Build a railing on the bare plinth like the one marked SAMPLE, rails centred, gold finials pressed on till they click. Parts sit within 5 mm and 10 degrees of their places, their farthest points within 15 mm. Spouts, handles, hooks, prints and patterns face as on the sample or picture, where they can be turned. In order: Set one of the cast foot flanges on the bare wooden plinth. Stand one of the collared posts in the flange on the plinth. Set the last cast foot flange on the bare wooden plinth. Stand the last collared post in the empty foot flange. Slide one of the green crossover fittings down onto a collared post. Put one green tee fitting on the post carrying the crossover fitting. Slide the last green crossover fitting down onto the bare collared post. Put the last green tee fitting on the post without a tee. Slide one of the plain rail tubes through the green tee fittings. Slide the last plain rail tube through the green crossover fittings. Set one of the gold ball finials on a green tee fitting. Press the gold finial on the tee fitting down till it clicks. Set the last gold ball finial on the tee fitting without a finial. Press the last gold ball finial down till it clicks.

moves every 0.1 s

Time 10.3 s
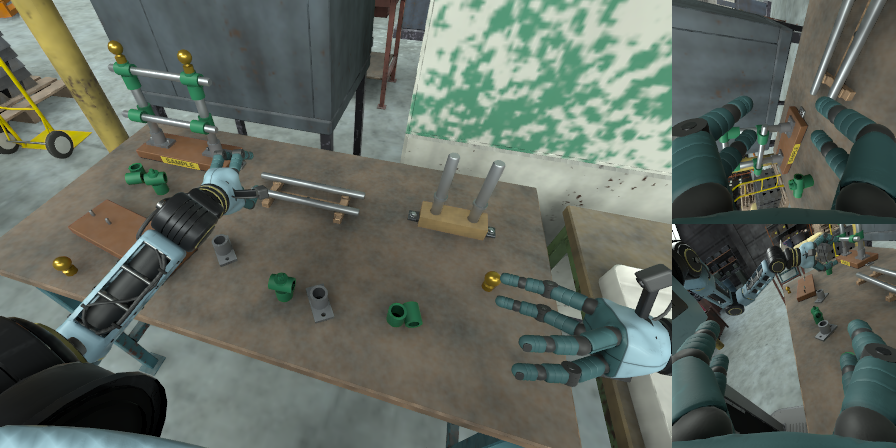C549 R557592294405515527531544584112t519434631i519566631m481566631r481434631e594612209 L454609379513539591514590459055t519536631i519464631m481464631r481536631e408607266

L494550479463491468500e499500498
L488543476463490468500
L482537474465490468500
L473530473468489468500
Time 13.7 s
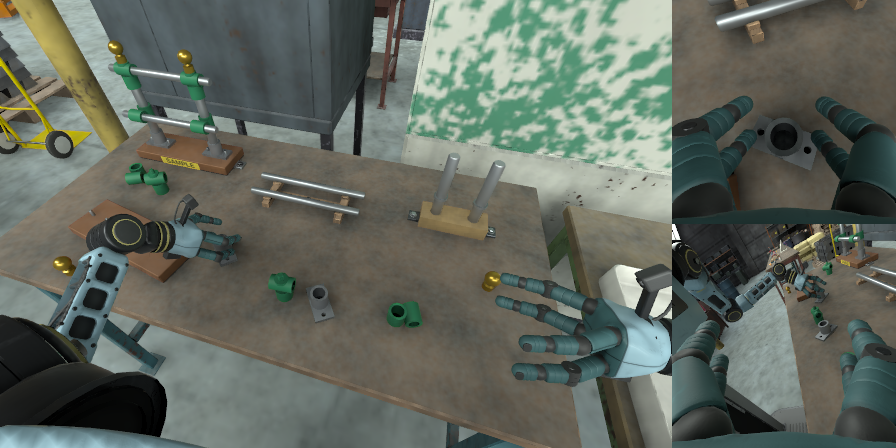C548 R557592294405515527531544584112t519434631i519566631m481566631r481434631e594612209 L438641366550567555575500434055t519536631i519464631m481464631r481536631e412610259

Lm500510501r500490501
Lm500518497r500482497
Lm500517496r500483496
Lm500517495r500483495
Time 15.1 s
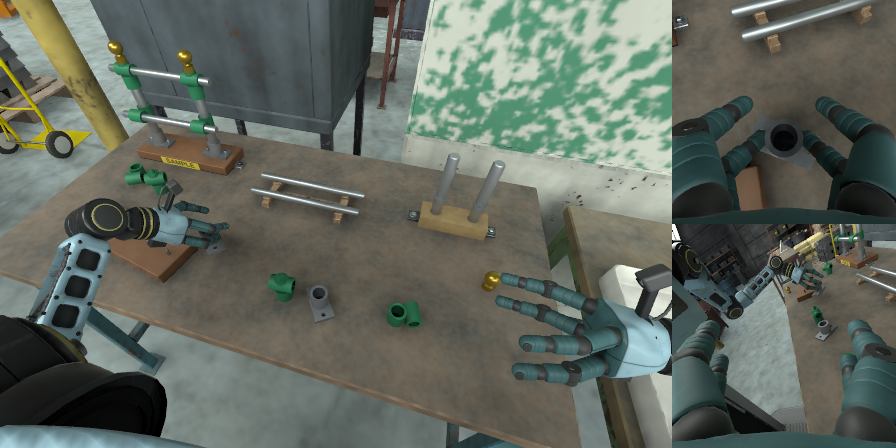C549 R557592294405515527531544584112t519434631i519566631m481566631r481434631e594612209 L430632369548567557577499436055t519536631i519464631m481477630r481523630e409608262

L448466517501492500500
L445469517500491500500
L442475515500489500500
L440480514500488500500
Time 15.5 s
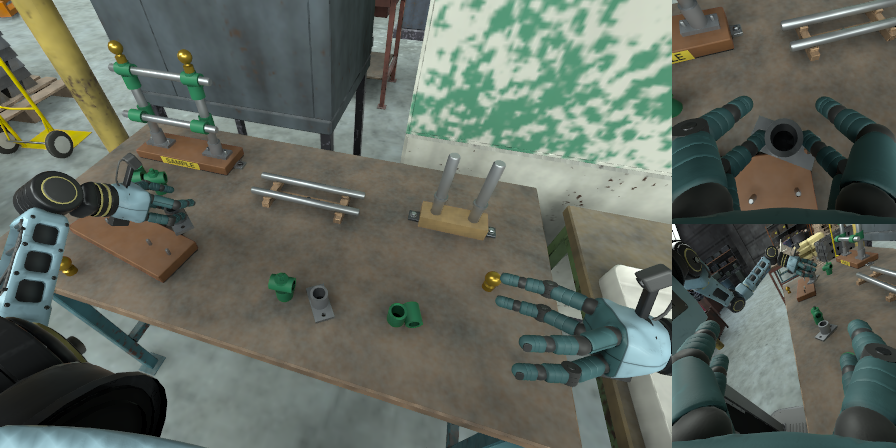C549 R557592294405515527531544584112t519434631i519566631m481566631r481434631e594612209 L412622375542566561583499444055t519536631i519464631m481477630r481523630e404603268

L438487512500487501500
L436492511500486501500
L436498509500485501500
L436502509500484501500
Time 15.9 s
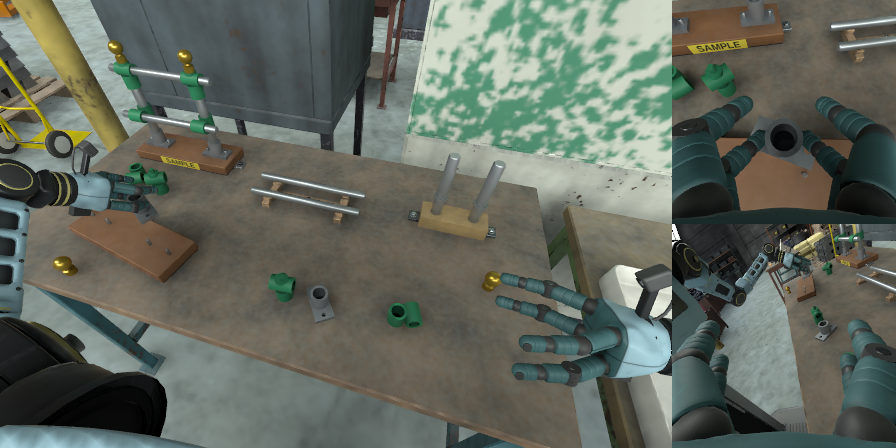C549 R558592294405515527531544584112t519434631i519566631m481566631r481434631e594612209 L391619379533567567590499457055t519536631i519464631m481477630r481523630e401599273

L436505509500483501500
L437508509500483501500
L440510508500482501500
L446512507500483501500
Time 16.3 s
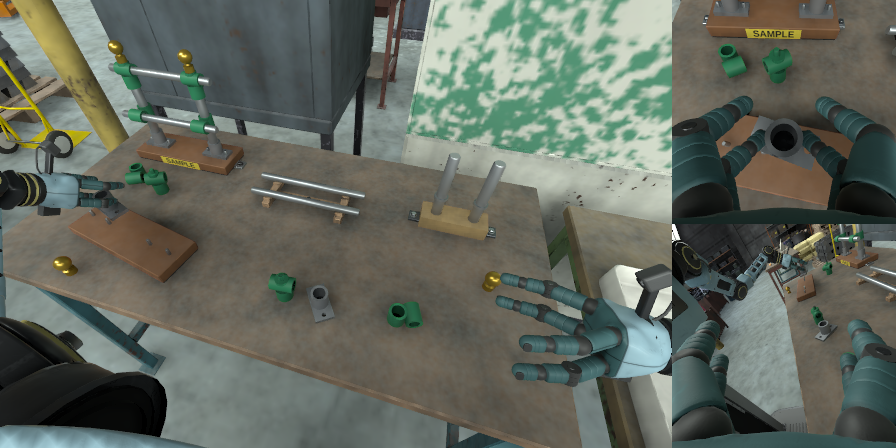C549 R558592294405515527531544584112t519434631i519566631m481566631r481434631e594612209 L370621383520567572597499474055t519536631i519464631m481477630r481523630e399594279

L459513505500486501500
L473513503500490502500
L487510501
hold
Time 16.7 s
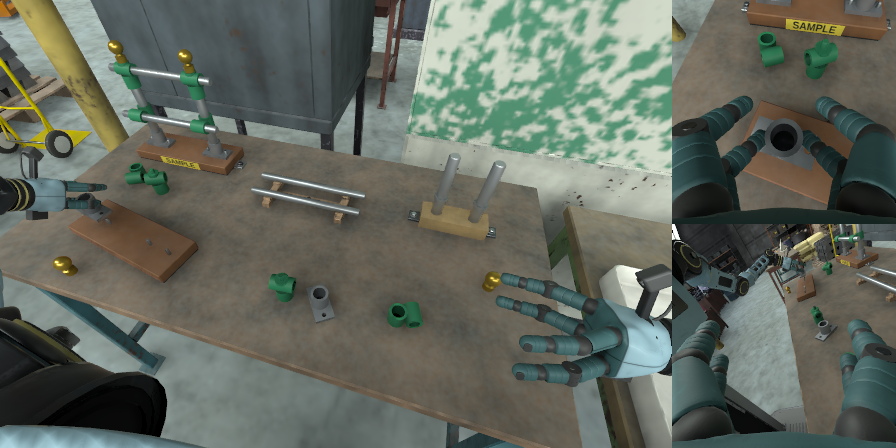C549 R558592294405515527531544584112t519434631i519566631m481566631r481434631e594612209 L358626385510567574599499486055t519536631i519464631m481477630r481523630e399592283

hold
hold
hold
L500499499
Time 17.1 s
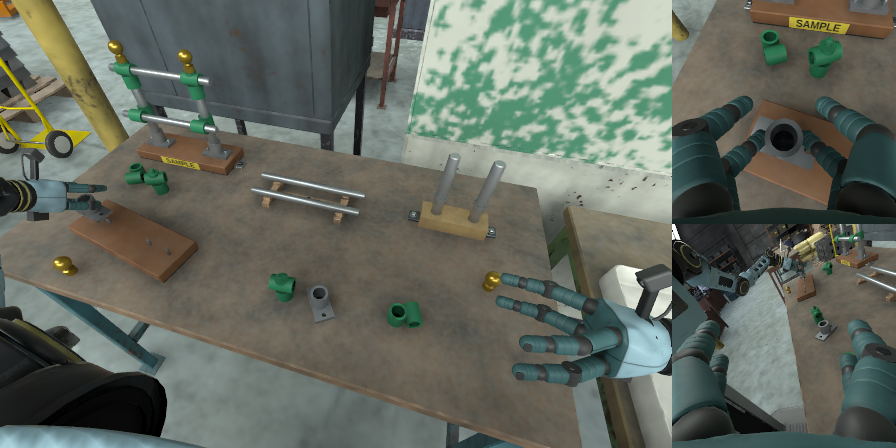C549 R558592294405515527531544584112t519434631i519566631m481566631r481434631e594612209 L358626385509567574599500487055t519536631i519464631m481477630r481523630e399592283

L499501501
L499502502
L500503501500501499500
L501504500
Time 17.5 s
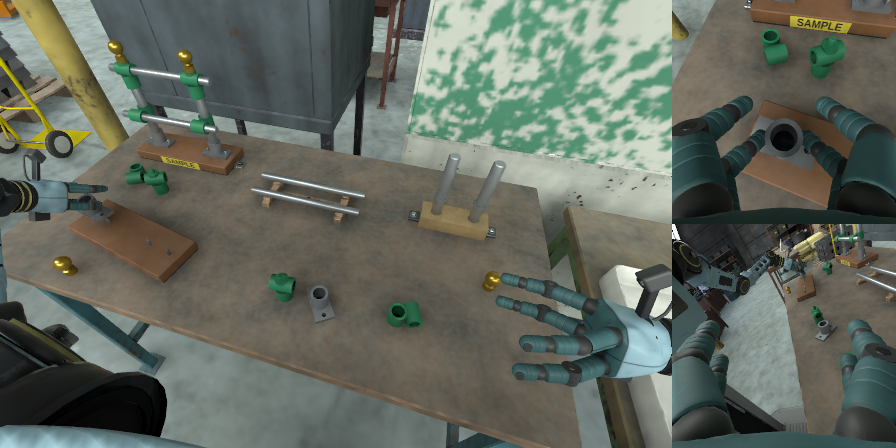C549 R558592294405515527531544584112t519434631i519566631m481566631r481434631e594612209 L358627386510567574599500487055t519536631i519464631m481477630r481523630e399591284

L501505499
L501505498
L501505498
L501505498
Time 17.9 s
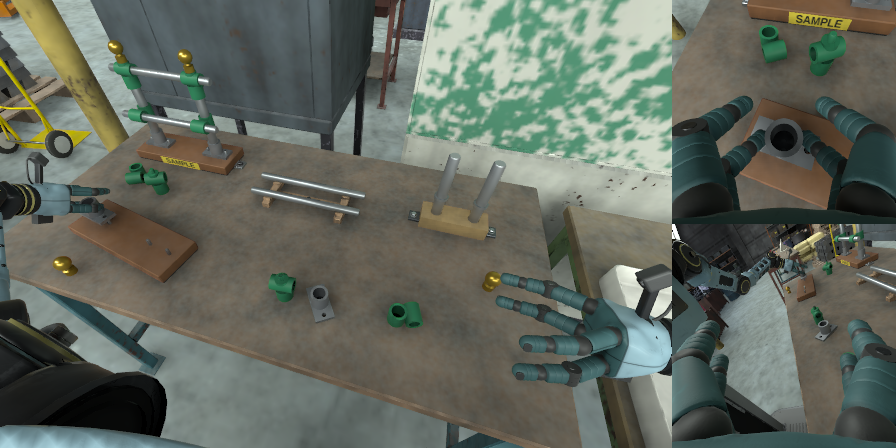C549 R558592294405515527531544584112t519434631i519566631m481566631r481434631e594612209 L358629386511567574599499486055t519536631i519464631m481477630r481523630e399591285

L500505498
L500505498
L500504499
L501504499
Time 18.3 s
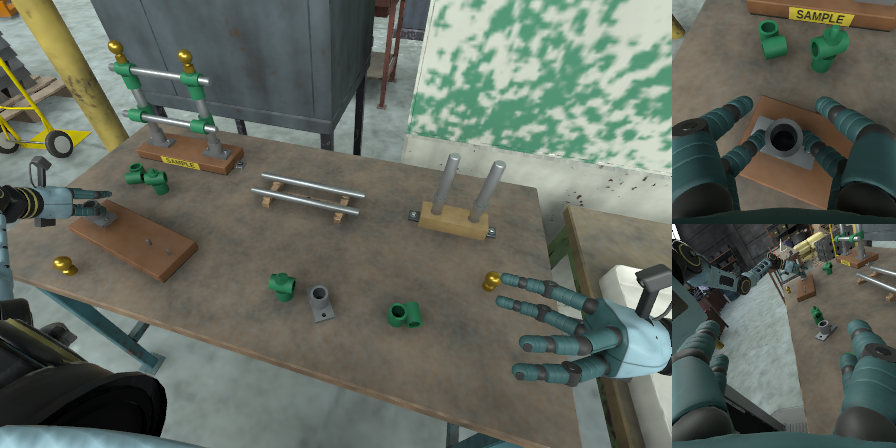C549 R558592294405515527531544584112t519434631i519566631m481566631r481434631e594612209 L358632386511567574599499486055t519536631i519464631m481477630r481523630e400592285

L501504499
L501505498
L501505498
L501504498
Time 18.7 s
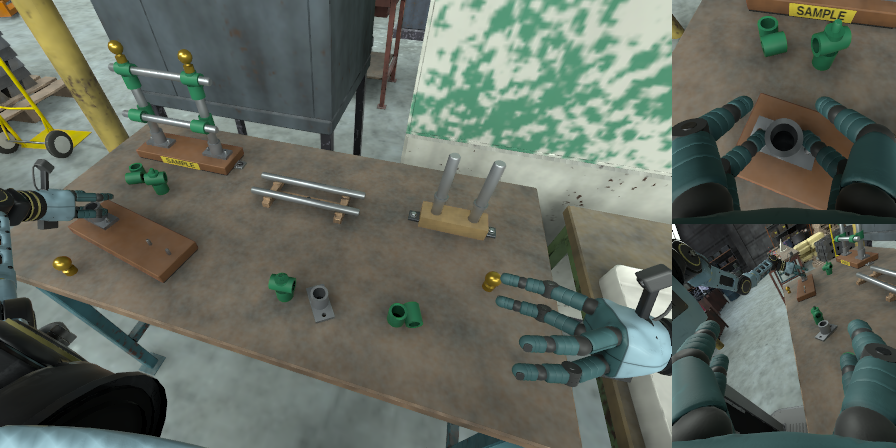C549 R558592294405515527531544584112t519434631i519566631m481566631r481434631e594612209 L358634386511567574599499486055t519536631i519464631m481477630r481523630e400592286

hold
hold
L500499499
hold
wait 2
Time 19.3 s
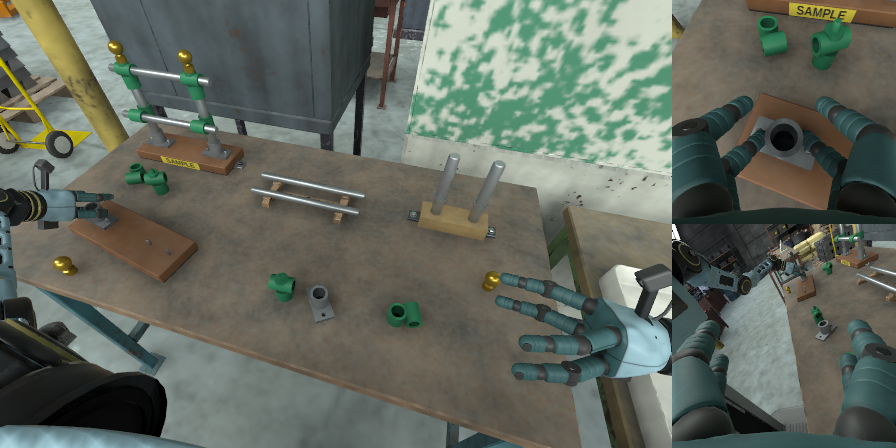C549 R557592294405515527531544584112t519434631i519566631m481566631r481434631e594612209 L358634386511567574599499486055t519536631i519464631m481477630r481523630e400592286

hold
hold
Lm500516495r500484494
Lm500508498r500492498
Lm500499500r500501500
Lt500502500i500498500m500498500r500502500
Lt500499500i500501500m500498500
hold
Lt500498500
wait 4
L500495494
L499488486
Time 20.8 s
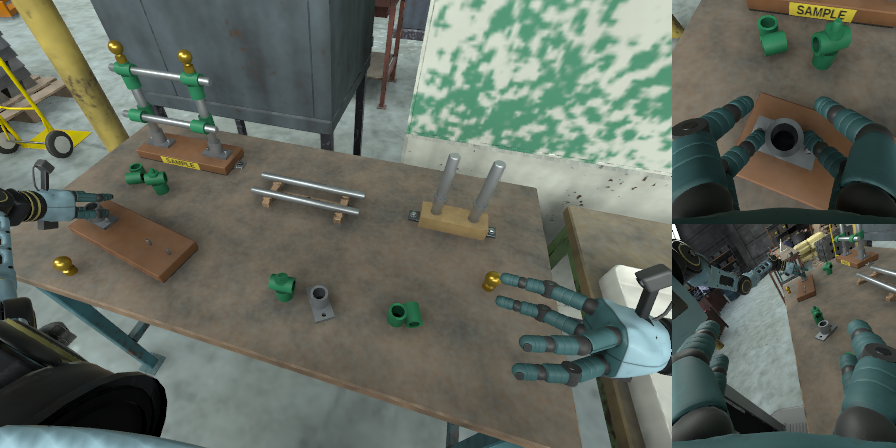C549 R558592294405515527531544584112t519434631i519566631m481566631r481434631e594612209 L358634385511567574599499486054t519535631i519465631m481475630r481525630e400592285

L502479479
L508471476501501500500
L522466478501502500500m500492500r500508500
L539464483502503499500m500491501r500509501
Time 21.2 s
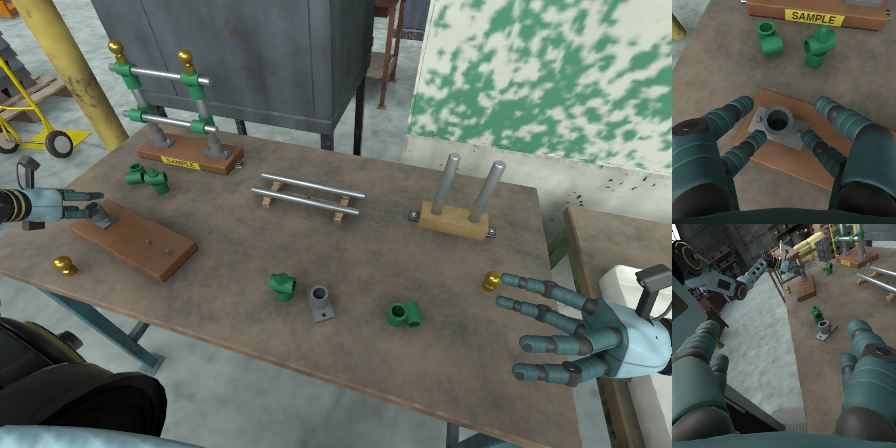C549 R558592294405515527531544584112t519434631i519566631m481566631r481434631e594612209 L359627379511567574599499486054t519535631i519465631m481475630r481525630e399595276

L553465488502504498500
L561467492502505498500
L565471495502506498500m500498500
L568475497502506497500
